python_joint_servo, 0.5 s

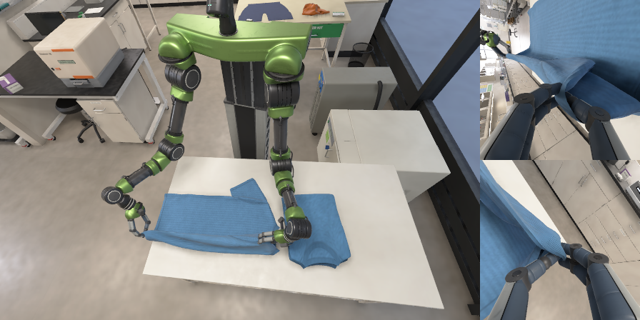R joints 18 29 74 33 -111 -12, 699 -264 952, 63 46 -63, 78 -30 56, 0, tips 0 -8 145, 12 5 146, -12 4 146. L joints 25 12 96 16 -109 -93, 538 278 933, 25 -78 -57, -15 55 -82, 0, tips 0 4 145, 12 -3 147, -12 -4 148. Torso joints 664. Base. Camera 775 346 1960, -50 -25 -83, -34 94 -8
right.servo_j([0.306, 0.505, 1.283, 0.585, -1.936, -0.213])
right.gripper.move(0.000)
right.move_thumb(0.000, -0.008, 0.145)
right.move_index(0.012, 0.005, 0.146)
right.move_middle(-0.012, 0.004, 0.146)
left.servo_j([0.439, 0.214, 1.680, 0.278, -1.898, -1.630])
left.gripper.move(0.000)
left.move_thumb(0.000, 0.004, 0.145)
left.move_index(0.012, -0.003, 0.147)
left.move_middle(-0.012, -0.004, 0.148)
torso.move(0.664)
base.move(0.000, 0.000, 0.000)

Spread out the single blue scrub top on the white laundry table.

right.servo_j([0.303, 0.534, 1.227, 0.577, -1.940, -0.223])
right.move_thumb(0.000, 0.021, 0.126)
right.move_index(0.012, -0.019, 0.133)
right.move_middle(-0.012, -0.019, 0.133)
left.servo_j([0.431, 0.236, 1.632, 0.259, -1.891, -1.636])
left.move_thumb(0.000, -0.026, 0.125)
left.move_index(0.012, 0.022, 0.132)
left.move_middle(-0.012, 0.022, 0.132)
